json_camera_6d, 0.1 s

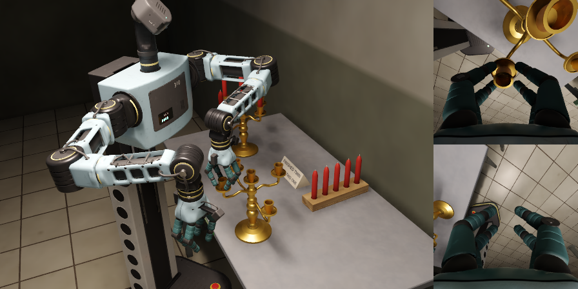R -49 232 1094, 7 86 50, -62 43 -65, 28, tips 19 -22 131, 19 22 131, -19 22 131, -19 -23 131. L 23 120 1447, 7 86 50, 81 24 -54, 28, tips 19 22 131, 19 -22 131, -19 -22 131, -19 22 131. Base. Camera 1828, -7 -87 -50
{"right": {"position": [-0.049, 0.232, 1.094], "rotation": [0.778, 0.264, -0.570, -0.624, 0.428, -0.654], "gripper": 0.028, "thumb": [0.019, -0.022, 0.131], "index": [0.019, 0.022, 0.131], "middle": [-0.019, 0.022, 0.131], "ring": [-0.019, -0.023, 0.131]}, "left": {"position": [0.023, 0.120, 1.447], "rotation": [0.584, -0.441, 0.682, 0.809, 0.242, -0.536], "gripper": 0.028, "thumb": [0.019, 0.022, 0.131], "index": [0.019, -0.022, 0.131], "middle": [-0.019, -0.022, 0.131], "ring": [-0.019, 0.022, 0.131]}, "base": [0.000, 0.000, 0.000]}

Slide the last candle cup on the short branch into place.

{"right": {"position": [-0.050, 0.232, 1.094], "rotation": [0.778, 0.264, -0.570, -0.624, 0.427, -0.654], "gripper": 0.028, "thumb": [0.019, -0.022, 0.131], "index": [0.019, 0.023, 0.131], "middle": [-0.019, 0.022, 0.131], "ring": [-0.019, -0.023, 0.131]}, "left": {"position": [0.021, 0.119, 1.447], "rotation": [0.584, -0.441, 0.681, 0.808, 0.244, -0.536], "gripper": 0.018, "thumb": [0.019, 0.017, 0.131], "index": [0.019, -0.017, 0.131], "middle": [-0.019, -0.017, 0.131], "ring": [-0.019, 0.017, 0.131]}, "base": [0.000, 0.000, 0.000]}
